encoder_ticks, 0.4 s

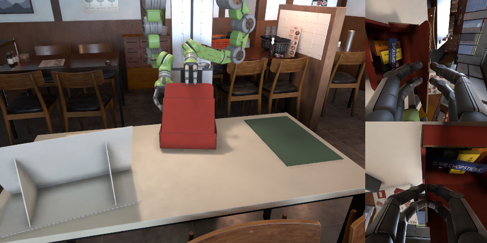R joints -19 -32 22 113 146 71 89, 468 -121 150, 71 2 -71, -4 100 -2, 0, tips 19 -7 144, 18 6 144, -18 6 144, -18 -6 143. L joints -55 -39 43 105 105 87 30, 435 4 253, 87 2 -50, 50 0 87, 14, tips 18 14 146, 18 -16 146, -18 -15 146, -18 15 146. Torso joints 825. Base. Camera 1573 19 622, -90 -4 -44, -4 100 -1
1832,1683,2298,3336,3710,2854,3061,0,19,-7,144,18,6,144,-18,6,144,-18,-6,143,1417,1602,2538,3244,3244,3043,2385,14,18,14,146,18,-16,146,-18,-15,146,-18,15,146,825,0,0,2048

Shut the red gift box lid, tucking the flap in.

1834,1681,2296,3335,3713,2849,3051,1,19,-9,144,18,8,144,-18,9,144,-18,-9,144,1413,1606,2514,3239,3230,3005,2429,5,18,10,145,18,-8,144,-18,-7,144,-18,8,144,825,0,0,2048
